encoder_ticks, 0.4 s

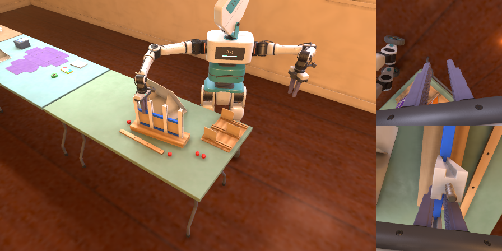R joints 96 73 -107 69 95 -80 107, 452 -578 176, 0 0 -100, 93 -37 0, 17. L joints 117 69 -98 97 102 -105 -38, 430 399 362, 0 0 -100, 92 40 0, 32. Torso joints 395. Base. Camera 1883 -180 1334, -75 -5 -66, -7 100 1
3137,2878,832,2831,3134,1138,3264,17,3378,2828,930,3148,3208,848,1621,32,395,0,0,2048

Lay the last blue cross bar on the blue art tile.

3137,2879,832,2832,3134,1138,3263,30,3378,2828,930,3148,3208,848,1621,32,395,0,0,2048
